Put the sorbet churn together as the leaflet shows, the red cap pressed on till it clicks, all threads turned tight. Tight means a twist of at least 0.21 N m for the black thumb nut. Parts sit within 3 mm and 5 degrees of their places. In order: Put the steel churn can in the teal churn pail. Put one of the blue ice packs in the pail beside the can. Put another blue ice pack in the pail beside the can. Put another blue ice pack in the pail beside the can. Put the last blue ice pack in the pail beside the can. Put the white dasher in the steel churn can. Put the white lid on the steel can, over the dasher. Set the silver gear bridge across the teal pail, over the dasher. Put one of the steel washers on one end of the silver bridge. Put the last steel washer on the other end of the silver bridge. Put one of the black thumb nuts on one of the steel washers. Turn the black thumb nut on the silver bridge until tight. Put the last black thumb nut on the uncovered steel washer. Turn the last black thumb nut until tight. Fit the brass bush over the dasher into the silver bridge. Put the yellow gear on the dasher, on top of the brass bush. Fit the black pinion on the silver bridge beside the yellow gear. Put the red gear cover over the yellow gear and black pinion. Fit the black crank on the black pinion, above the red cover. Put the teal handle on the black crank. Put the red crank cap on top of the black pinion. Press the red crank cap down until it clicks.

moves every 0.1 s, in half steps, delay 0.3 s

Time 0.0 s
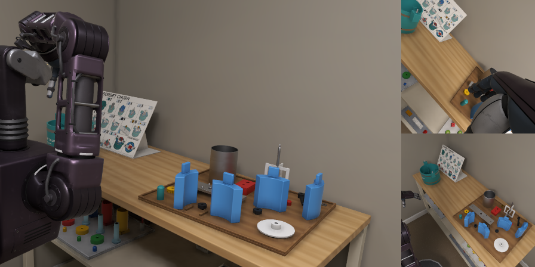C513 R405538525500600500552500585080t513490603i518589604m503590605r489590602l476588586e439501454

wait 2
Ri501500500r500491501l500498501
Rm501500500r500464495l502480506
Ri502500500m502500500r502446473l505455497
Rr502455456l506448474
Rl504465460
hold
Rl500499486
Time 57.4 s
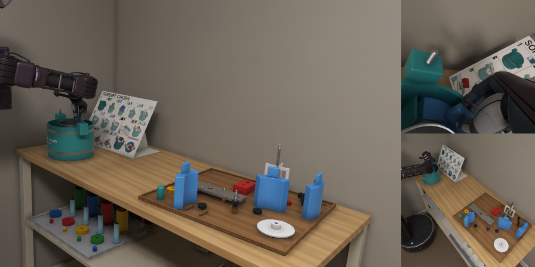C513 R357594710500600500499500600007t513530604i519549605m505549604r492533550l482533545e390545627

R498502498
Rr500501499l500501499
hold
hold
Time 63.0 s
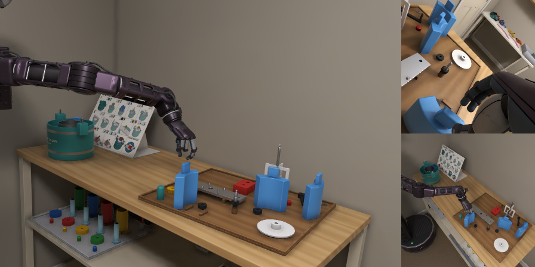C513 R494589561499600500581501441025t513520604i520558605m505558605r492534555l482533550e414529545

hold
hold
hold
R496498501
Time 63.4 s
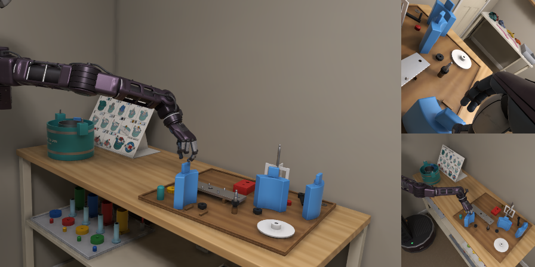C513 R494590561500600500581500442025t513520604i520558605m505558605r492534555l482533550e414529546

R495498503
R495498503
hold
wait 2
R502512502
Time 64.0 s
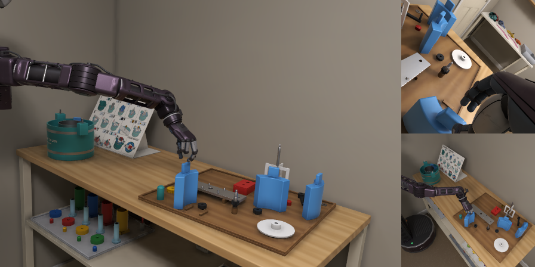C513 R494590561500600500581500442025t513520604i520558605m505558605r492534555l482533550e414529546

R503528505500502500500
R503536507
R499534504
R498520502
hold
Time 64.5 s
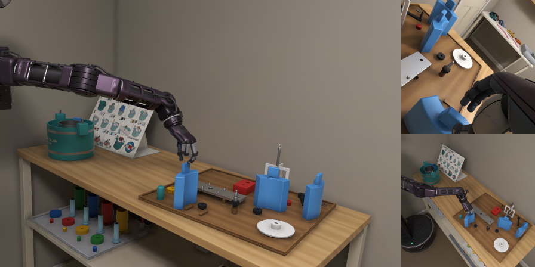C513 R494593561500600500581500441025t513520604i520558605m505558605r492534555l482533550e415531549

hold
hold
hold
Rt500505500i500496500m500496500
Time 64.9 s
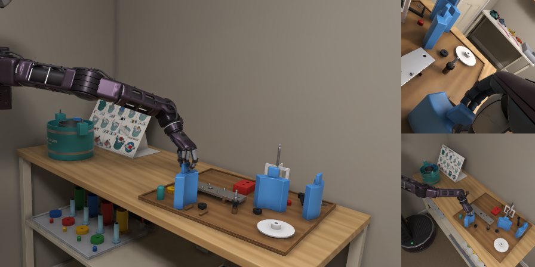C513 R495597562500600500581500441025t513520604i520558605m505558605r492534555l482533550e415533549

hold
Ri500496500m500496500
Rt500504500i500496500m500496500
Rt500503500i500496500m500496500
Rt500504500i500496500m500496500
Rt500504500i500496500m500496500
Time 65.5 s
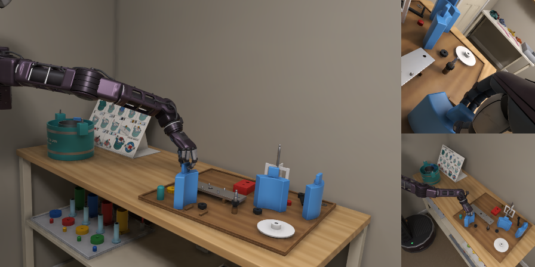C513 R495597562500600500581500441016t513525604i520554605m505554605r492534555l482533550e415533549

Rt499504500i500495500m500495500
Rt500502499i500499499m500499499
Rt501511496i499496498m500496497r500500499l501500499
Rt502519493i499493497m500493496r500500497l501500498
